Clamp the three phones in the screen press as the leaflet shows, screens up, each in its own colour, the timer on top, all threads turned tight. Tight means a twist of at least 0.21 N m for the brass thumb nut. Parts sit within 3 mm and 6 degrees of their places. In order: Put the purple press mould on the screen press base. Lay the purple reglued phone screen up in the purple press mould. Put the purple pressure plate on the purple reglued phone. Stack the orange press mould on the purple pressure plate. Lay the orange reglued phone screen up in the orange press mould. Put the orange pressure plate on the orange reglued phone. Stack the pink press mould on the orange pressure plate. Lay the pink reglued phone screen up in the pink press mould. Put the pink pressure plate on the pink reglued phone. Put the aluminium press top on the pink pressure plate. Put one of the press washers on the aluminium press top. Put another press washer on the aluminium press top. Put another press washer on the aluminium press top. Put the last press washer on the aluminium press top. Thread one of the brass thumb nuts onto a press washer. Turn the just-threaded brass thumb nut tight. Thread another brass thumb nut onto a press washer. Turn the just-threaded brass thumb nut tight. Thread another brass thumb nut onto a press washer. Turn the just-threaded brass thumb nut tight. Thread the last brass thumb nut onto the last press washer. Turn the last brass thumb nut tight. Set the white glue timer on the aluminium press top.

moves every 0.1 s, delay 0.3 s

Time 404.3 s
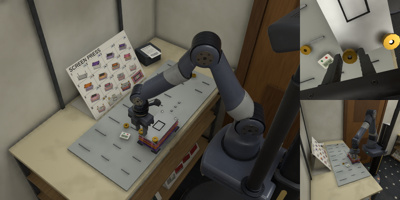C545 R487766465501600500581499441033e543645454

R501499500500445500500
R501499500500445500500
R501499500499445500500
R501499501499445500500
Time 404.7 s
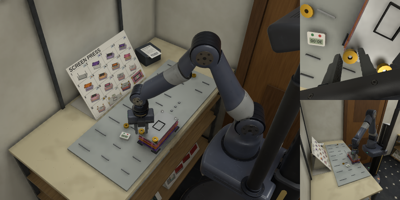C545 R487767465501600500598499519033e543645454

R501500501500445500500
R501500500500446500500
R501499500500445500500
R501499500500445500500
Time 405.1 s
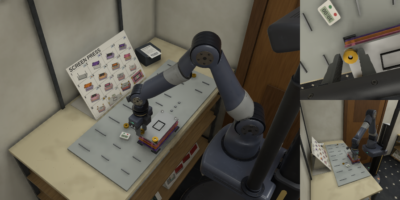C545 R487766465501600499551500586033e543645454

R501499500500446500500
R501500500499446500500
R501500501499445500500
R501499501500444500500
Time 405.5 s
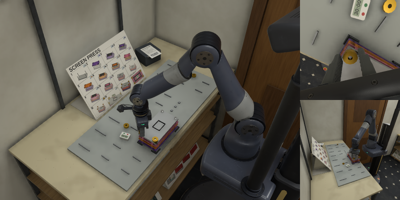C545 R487766465501600500471501596033e543645454

R501499500500450500500
R501499500500458500500
R501500500500470500500
R501500500500487501500
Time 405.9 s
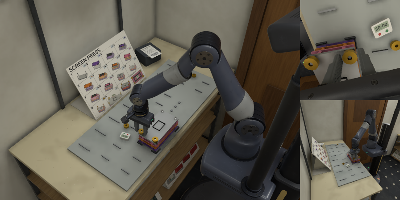C545 R487767465502600500409502542033e543645454

hold
R502500501500500500500
hold
R501500501500500500481
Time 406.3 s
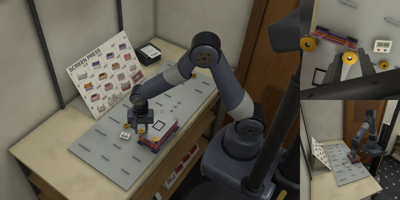C545 R487767465501600500400501499033e543645454

hold
R501499500
hold
hold
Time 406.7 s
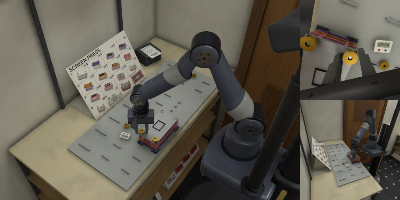C545 R487767465501600500400501499033e543645454

hold
R501499500500505500500
R501499500500512500500
R501499500500525500500
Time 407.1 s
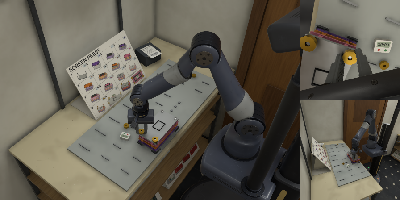C545 R487767465501600500400501499025e543645454

R501499500500541500500
R501499500500551500500
R501499500500555500500
R501499500500554500500
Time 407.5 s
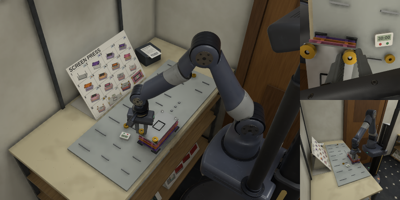C545 R487767465501600500404501527025e543645454

R501499500500556500500
R501499500501555500500
R501499500501556500500
R501499500501555500500
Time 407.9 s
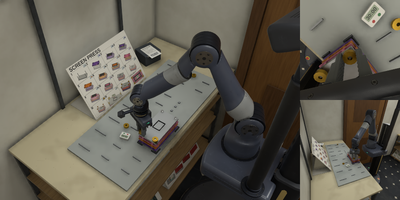C545 R487767465501600499454501589025e543645455

R501499500501554500500
R501499500501555500500
R501499500501555500500
R501498500501555500500
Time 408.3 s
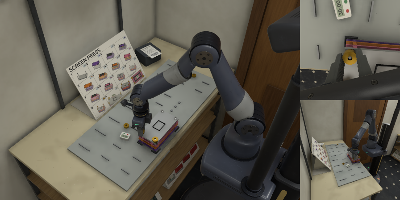C545 R487767465501600499536500593025e542645455

R501498500501554500500
R501498500501555500500
R501498500500556500500
R501498500500555500500
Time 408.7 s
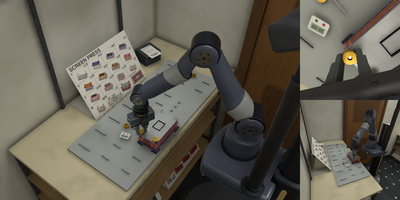C545 R487767465501600499593499537025e543645455

R501498500500555500500
R501498500500551499500
R501498500500543499500
R501498500500534500500
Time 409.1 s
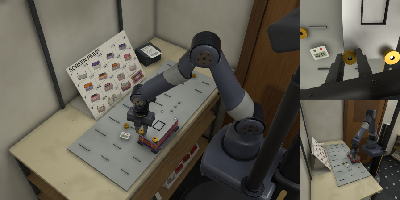C545 R487767465501600499590499456025e543645454

R501498500500526500500
R501498500500518500500
hold
hold
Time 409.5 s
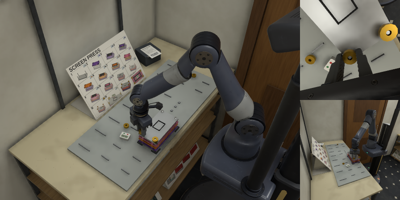C545 R487767465501600499552499414026e542645454

R502498500500502500500
hold
hold
hold
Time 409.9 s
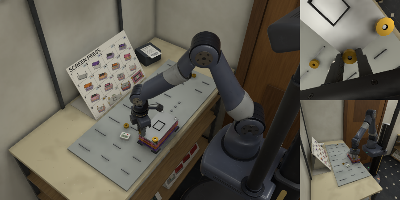C545 R487767465501600499542499409026e542645454

R501499500500501500510
R501499500500501500509
hold
hold
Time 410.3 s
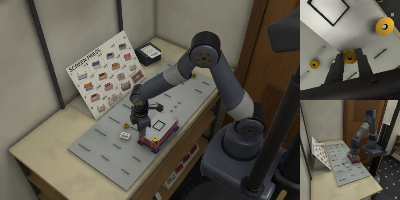C545 R487767465501600499542499409026e542645454

R502498501500499500500
R502494501500496500500
R501488500500489500500
R500482500501474500500
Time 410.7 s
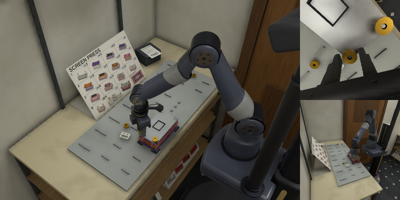C545 R487767465501600499541499409035e542645454

R500479501501461500500
R499481503500453500500
R497486506500450500503
R493494510500448500500
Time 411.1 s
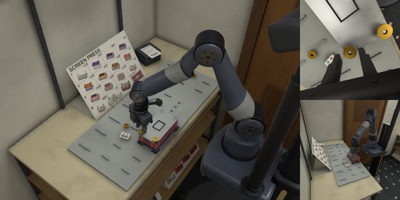C545 R487761465501600500565499424035e545643454

R491503512500448500500
R489511515500448500500
R487514517500448500500
R487516517500448500500
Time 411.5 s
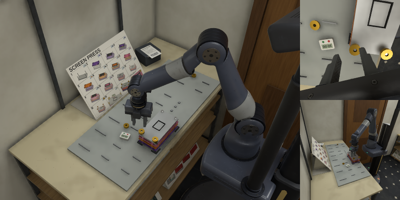C545 R484757468501600500600499490038e548642454

R487516516500449500500
R487517517500448500500
R487517517500447500500
R487516517500448500500
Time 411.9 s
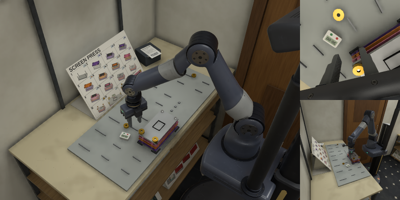C545 R478763475500600500578500563038e541647458

R487516517500449500500
R487516516500450500500
R489514515500454500500
R492510511501465501500
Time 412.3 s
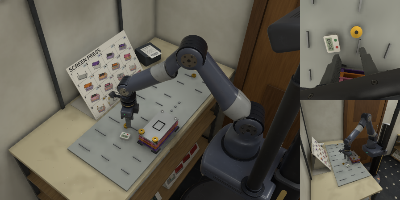C545 R472771483501600499509501600038e533654463

R496506507501479501500
R499502503500489500500
R500500501500497500500
hold
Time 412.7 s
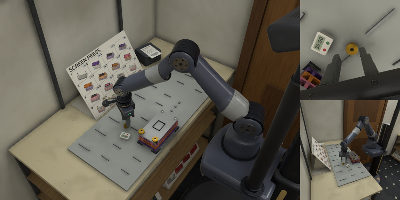C545 R468777488501600500452501588038e528661467

hold
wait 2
R502500500
hold
hold
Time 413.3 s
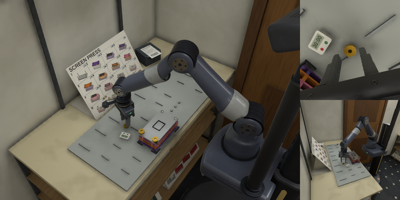C545 R467777489501600500447501585038e527662468

R501501500
R501508501
R502514501
R502516500
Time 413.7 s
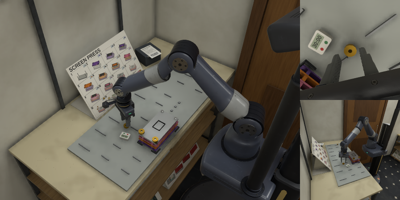C545 R467778489501600500447501585038e527662468

R501513500
R501507500
hold
hold
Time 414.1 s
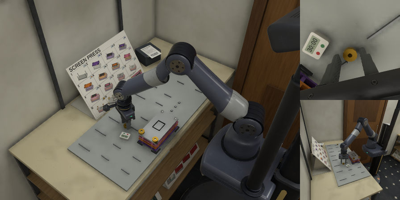C545 R468784489501600500447501585038e525665469

R501499500500500500478
hold
hold
hold
hold
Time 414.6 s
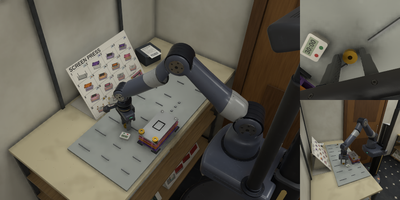C545 R467785489501600500447501585036e524666469

hold
hold
hold
hold
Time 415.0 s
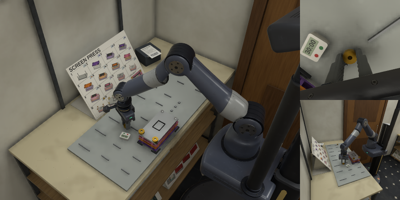C545 R467785489501600500447501585025e524666469

R502494500500498500500
R503489500500494500500
R507483502500484500500
R514479503500475500500
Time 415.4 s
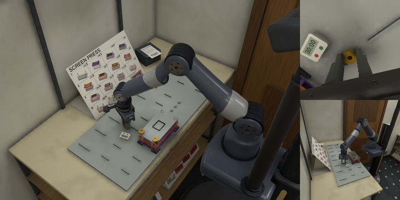C545 R467785489501600500447501585025e524666469

R523479505500471500500
R530481506500468500500
R533482507500467500500
R533483507500468500500
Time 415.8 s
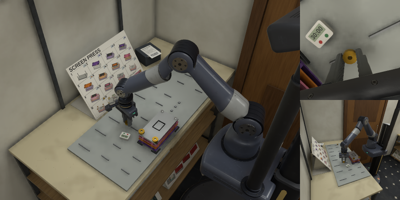C545 R470778490501600500429501570025e528661468

R534484507500467500500
R534484507500467500500
R533484506500467499500
R534483507500467499500
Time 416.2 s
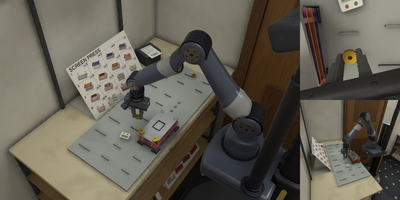C545 R483771492500600500404500529025e538652468

R533484507500467500500
R532485506500468500500
R528490505500470499500
R521497504500476499500
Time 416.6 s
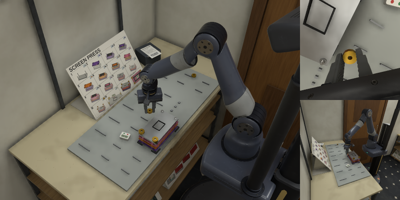C545 R498764495500600499402500479025e550644468

R513505503500486500500
R508510502500495500500
R504508501
hold
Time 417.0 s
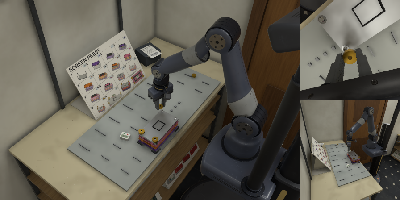C545 R510760498501600499420500440025e558639467

hold
hold
hold
hold
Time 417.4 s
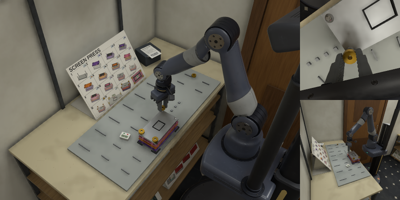C545 R512763498501600499423500436025e558640468

hold
R501502500
R501505500
R501507500
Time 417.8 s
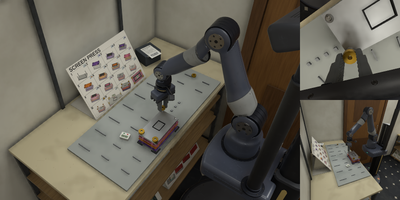C545 R512763498501600499423500436025e558640468

R500507500
hold
R501500500
hold
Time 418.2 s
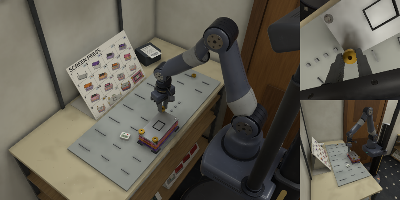C545 R512765498501600499423500436025e557640469

hold
hold
R501500500501521500500
R501500500501543500500
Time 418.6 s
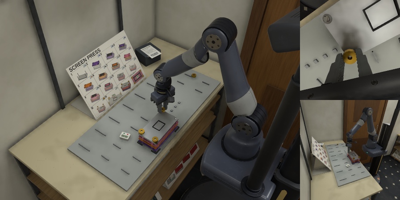C545 R511766498501600499423500436025e556641469

R501500500500553501500
R501500500500555501500
R501500500500555500500
R501500500500554500500
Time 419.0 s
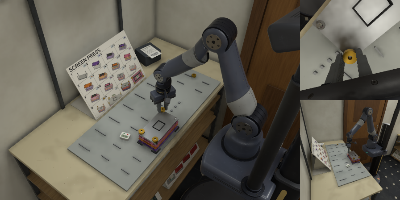C545 R511766498501600500407500463025e556641469

R501500500500555500500
R501500500500555500500
R501500500500555500500
R501500500500555500500
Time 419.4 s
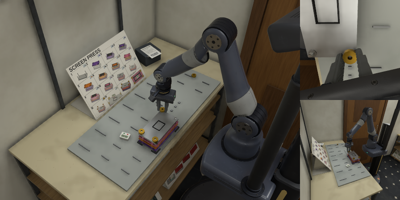C545 R511766498501600500410501543025e556641469

R501500500500555501500
R501500500500554501500
R501499500500554500500
R501499500500555500500
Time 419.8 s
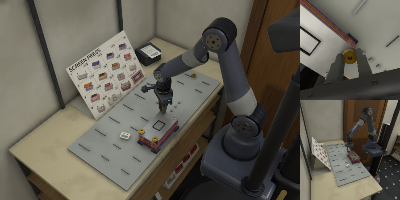C545 R511766498501600499472501596025e556641469

R501499500500556500500
R501499500500555500500
R501499500500555500500
R501499500500554500500
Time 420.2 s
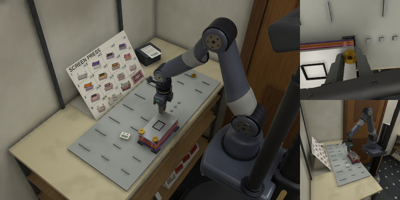C545 R511766498500600500552500585025e556641469

R501499500500555500500
R501499500500555500500
R501499500500555500500
R501499500500556500500
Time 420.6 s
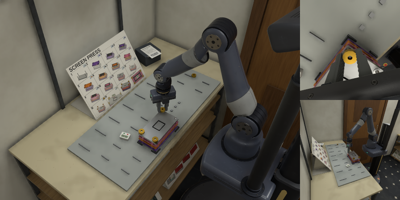C545 R511766498501600499598499519025e556641469

R501499500501555500500
R501499500501554500500
R501499500500556501500
R501499500500554501500
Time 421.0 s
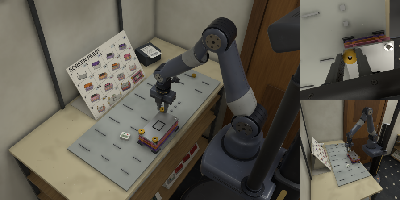C545 R511766498501600499579499439025e556641469

R501499500501553500500
R501499500501549500500
R501499500501530500500
R501499500501511500500
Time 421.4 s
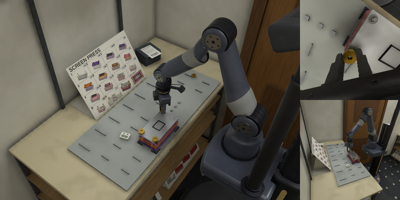C545 R511766498501600499510499400025e556641469

hold
hold
hold
hold
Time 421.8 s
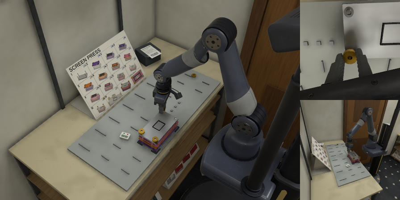C545 R511766498501600499463500407025e556641469

R501499500500499500510
R501499500500499500508
hold
hold
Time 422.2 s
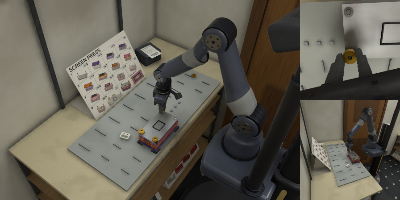C545 R511766498501600500463500407025e556641469

R501499500500494500500
R501499500500480500500
R500500500500465500500
R500500500500453500500
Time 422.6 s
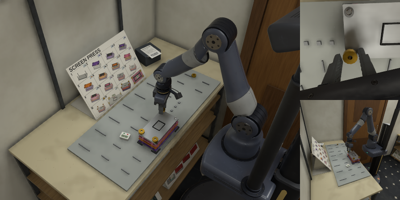C545 R512766498501600500464500407033e556641469

R501500500500447500500
R501499500500446500500
R501499500500446500500
R501500500500446500500
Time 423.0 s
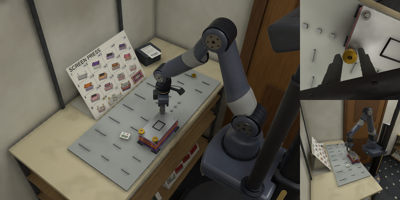C545 R511766498501600500512500401033e556641469

R501500500500444500500
R501499500500446499500
R501499500500446499500
R500500500500445500500
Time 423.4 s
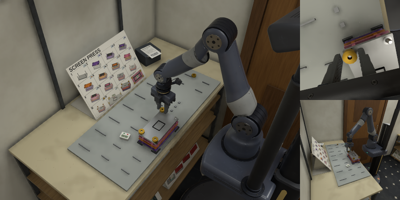C545 R512766498500600500581500442033e556641469

R500500500500445500500
R501499500500446500500
R501499500500445499500
R501500500500445499500
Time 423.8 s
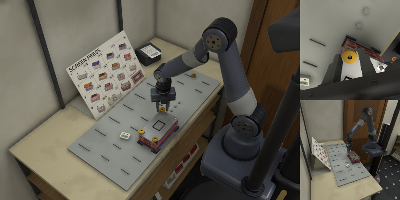C545 R511766498500600500598500521033e556641469

R501500500500445500500
R501499500500445500500
R501499500500445500500
R500500500500446500500
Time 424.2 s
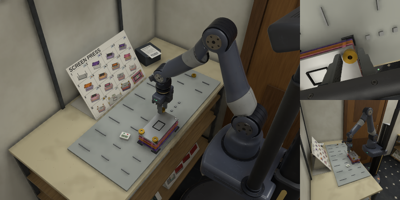C545 R511766498501600500550500587033e556641469

R501500500500445499500
R501499500500446499500
R500499500500449500500
R501500500500456500500
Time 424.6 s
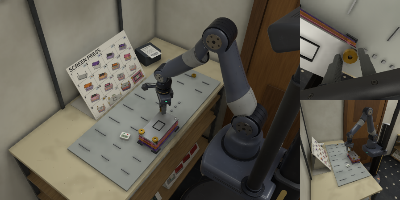C545 R512766498500600500469500595033e556641469

R501500500500468500500
R501500500500485500500
R501500500500496500500
hold
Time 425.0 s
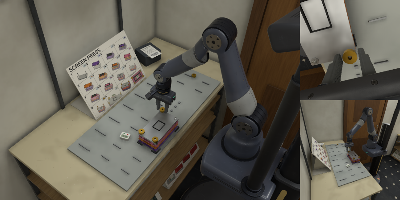C545 R511766498501600500413501549033e556641469

hold
R500500500500500500480
hold
hold
R501499500
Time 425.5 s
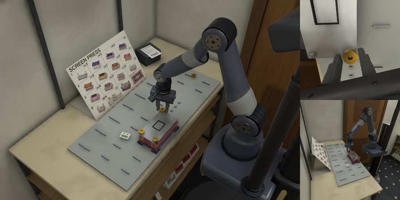C545 R512766498501600500407501536033e556641469

hold
hold
R501499500500507501500
R501499500500521501500
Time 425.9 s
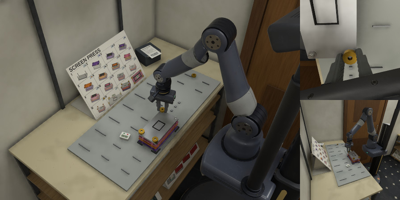C545 R511766498501600500407501536025e556641469

R501499500500536501500
R501499500500547501500
R501499500500552501500
R501499500500554500500
